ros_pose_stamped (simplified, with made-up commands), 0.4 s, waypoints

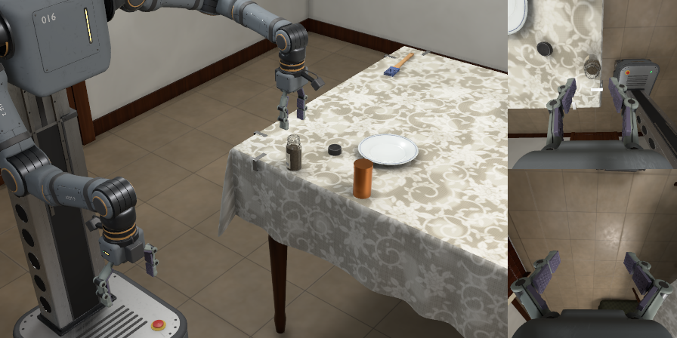R 532 -216 95, 0 0 -100, 0 100 0, 106. L 409 462 158, 0 0 -100, 0 -100 0, 59. Camera 1486 -843 1088, -58 61 -54, 74 67 -4
right_pose: {position: {x: 0.5319, y: -0.2159, z: 0.0953}, orientation: {x: 0.000, y: -1.000, z: 0.001, w: 0.001}}
right_gripper: {position: 0.1060}
left_pose: {position: {x: 0.4088, y: 0.4615, z: 0.1583}, orientation: {x: 1.000, y: 0.000, z: 0.000, w: 0.000}}
left_gripper: {position: 0.0588}

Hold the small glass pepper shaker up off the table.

right_pose: {position: {x: 0.5317, y: -0.2159, z: 0.0949}, orientation: {x: 0.000, y: -1.000, z: 0.001, w: 0.000}}
left_pose: {position: {x: 0.4103, y: 0.4619, z: 0.1152}, orientation: {x: 1.000, y: 0.000, z: -0.001, w: 0.001}}
left_gripper: {position: 0.0594}
